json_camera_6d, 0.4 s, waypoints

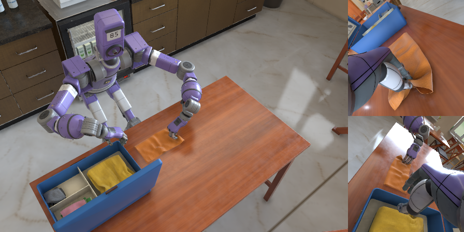R -290 129 1573, -4 64 77, 89 -33 32, 34, tips 15 22 124, 21 71 125, 4 71 125, -13 72 121. L -4 107 1822, -5 65 76, 81 -42 41, 0, tips 15 -37 125, 22 -51 126, 4 -49 126, -13 -47 122. Base. Camera 1486, 3 -64 -77
{"right": {"position": [-0.290, 0.129, 1.573], "rotation": [-0.452, -0.695, 0.559, 0.891, -0.325, 0.316], "gripper": 0.034, "thumb": [0.015, 0.022, 0.124], "index": [0.021, 0.071, 0.125], "middle": [0.004, 0.071, 0.125], "ring": [-0.013, 0.072, 0.121]}, "left": {"position": [-0.004, 0.107, 1.822], "rotation": [-0.579, -0.637, 0.510, 0.814, -0.415, 0.406], "gripper": 0.000, "thumb": [0.015, -0.037, 0.125], "index": [0.022, -0.051, 0.126], "middle": [0.004, -0.049, 0.126], "ring": [-0.013, -0.047, 0.122]}, "base": [0.000, 0.000, 0.000]}

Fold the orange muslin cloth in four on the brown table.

{"right": {"position": [-0.291, 0.129, 1.573], "rotation": [-0.452, -0.695, 0.559, 0.891, -0.326, 0.316], "gripper": 0.034, "thumb": [0.015, 0.022, 0.124], "index": [0.021, 0.071, 0.126], "middle": [0.004, 0.071, 0.125], "ring": [-0.013, 0.072, 0.121]}, "left": {"position": [-0.012, 0.092, 1.794], "rotation": [-0.579, -0.636, 0.510, 0.814, -0.415, 0.407], "gripper": 0.000, "thumb": [0.016, -0.054, 0.120], "index": [0.021, -0.043, 0.123], "middle": [0.004, -0.043, 0.123], "ring": [-0.013, -0.047, 0.122]}, "base": [0.000, 0.000, 0.000]}
